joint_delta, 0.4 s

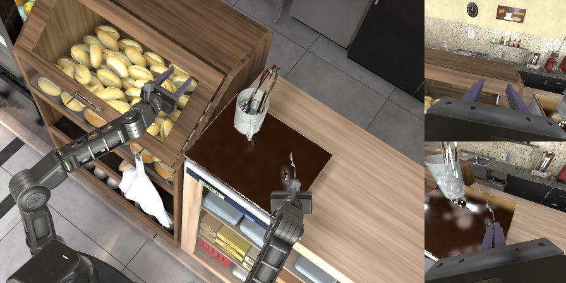R joints 60 20 84 66 145 -65 -30, 634 -294 538, 74 23 -64, 49 -82 28, 2. L joints -23 9 -6 89 100 -27 61, 715 204 549, 97 10 -24, 9 -99 -6, 58. Torso joints 578. Camera -39 -377 1924, 41 23 -88, 60 -80 7

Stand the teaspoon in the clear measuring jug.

R517467529536451551414502
